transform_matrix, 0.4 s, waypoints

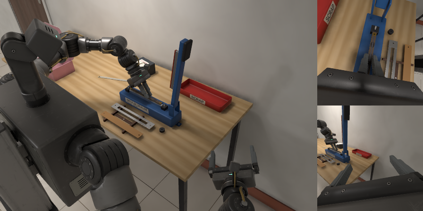R 400 -451 1029, 84 54 -7, 53 -78 32, 110. L 581 123 876, 2 -56 -83, -100 -4 0, 13. Base. Camera -124 -682 1683, 53 56 -64, 68 -73 -6
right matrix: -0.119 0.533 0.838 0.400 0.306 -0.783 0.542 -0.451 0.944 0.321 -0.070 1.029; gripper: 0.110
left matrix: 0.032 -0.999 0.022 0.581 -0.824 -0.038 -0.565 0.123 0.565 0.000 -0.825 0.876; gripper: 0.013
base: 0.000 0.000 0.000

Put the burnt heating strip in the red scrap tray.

right matrix: -0.120 0.533 0.838 0.399 0.306 -0.783 0.542 -0.451 0.944 0.321 -0.070 1.029
left matrix: 0.088 -0.979 0.185 0.658 -0.824 -0.176 -0.538 0.148 0.559 -0.106 -0.822 0.925; gripper: 0.000
